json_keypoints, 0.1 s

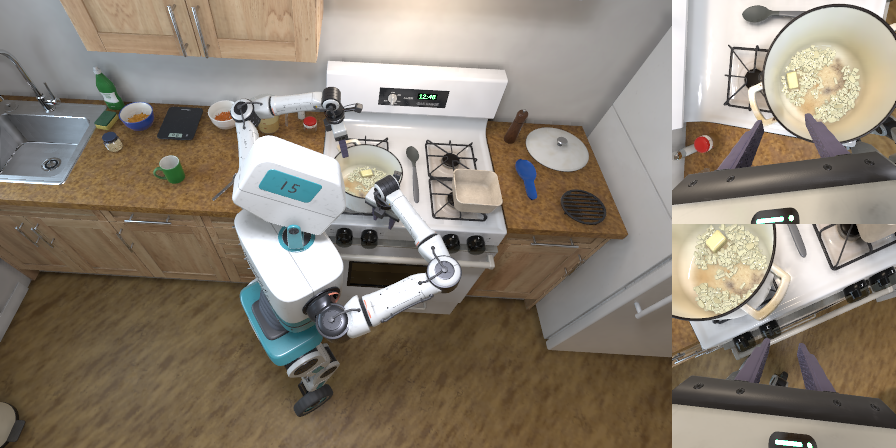R 422 32 1069, 19 13 -97, 39 -92 -4, 51. L 463 377 1123, 23 4 -97, -31 -94 -11, 77. Base. Camera -154 -531 2216, 31 46 -83, 85 -52 2
{"right": {"points": [399.3, 17.4, 1186.1, 408.4, 65.2, 1070.7, 436.3, -0.3, 1067.8]}, "left": {"points": [435.0, 372.0, 1239.8, 447.7, 330.9, 1117.7, 478.2, 422.5, 1128.7]}, "base": [0.0, 0.0, 0.000]}

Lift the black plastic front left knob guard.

{"right": {"points": [373.0, -6.2, 1152.9, 381.5, 50.7, 1040.8, 425.7, -12.5, 1038.5]}, "left": {"points": [407.4, 376.1, 1238.6, 419.1, 314.3, 1123.6, 463.0, 410.2, 1124.9]}}
